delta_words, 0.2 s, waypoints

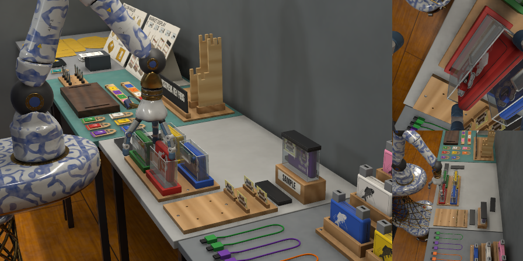R -154 650 1593, -8 100 -4, 91 9 39, 134, tips 0 -73 148, 65 37 148, -66 37 147. Base. Camera 780, -1 35 94, 100 4 0

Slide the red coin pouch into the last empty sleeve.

R left 2 up 1 near 1 tipaway 0 open 8t500492498i505504498m495504498
